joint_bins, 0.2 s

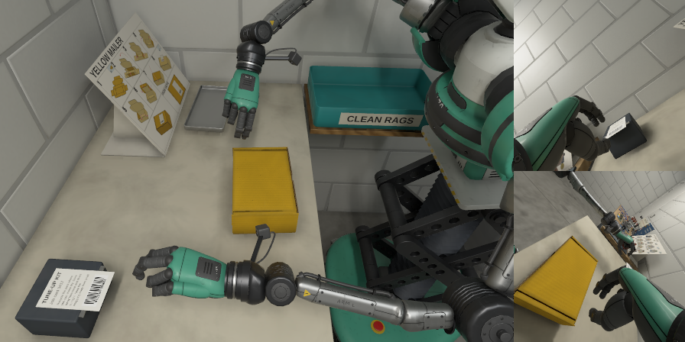R joints 121 35 -122 91 -43 39 116, 552 -48 164, 22 2 -98, -1 100 1, 25, tips 15 27 124, 24 67 126, 6 66 125, -10 40 66, -21 39 60. L joints 20 33 -8 91 -5 -10 40, 678 333 122, 80 -1 -60, -60 1 -80, 30, tips 15 -24 125, 23 -69 125, 6 -69 125, -10 -40 66, -21 -39 60. Torso joints 228. Base. Camera 493 626 670, 2 -72 -69, -100 -4 2

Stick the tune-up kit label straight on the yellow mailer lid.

128 128 128 128 128 128 128 66 128 128 128 128 128 128 128 128 128 128 128 128 128 128 128 145 115 126 104 121 139 123 79 128 128 128 128 128 128 128 128 128 128 128 128 128 128 128 128 128 128 128
